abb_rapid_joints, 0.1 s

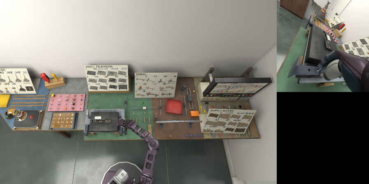R joints 80 4 -101 72 97 -41 -17, 490 170 871, -4 0 -100, 17 98 0, 1, tips 13 32 104, 21 47 105, 5 44 105, -8 35 51, -18 33 47. Torso joints 661. Base. Camera 141 -98 2472, 41 13 -90, 33 -95 1
MoveAbsJ [80.5,3.8,-101.0,71.5,96.8,-40.5,-16.8], vmax, fine, tool0;
g_MoveTo 1.1;
Set_thumb [12.6,31.7,104.2];
Set_index [20.6,46.7,105.2];
Set_middle [5.4,44.1,105.1];
Set_ring [-8.0,34.6,51.4];
Set_little [-17.5,33.1,46.7];
Set_torso [660.8];
Set_base [0.0,0.0,0.0];

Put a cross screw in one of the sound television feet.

MoveAbsJ [80.1,3.6,-101.0,71.0,96.7,-40.5,-17.1], vmax, fine, tool0;
g_MoveTo 0.0;
Set_thumb [12.9,35.3,103.1];
Set_index [19.1,44.6,104.2];
Set_middle [5.4,42.8,104.5];
Set_ring [-8.1,34.7,51.2];
Set_little [-17.7,33.1,47.0];
Set_base [-0.1,0.1,0.0];
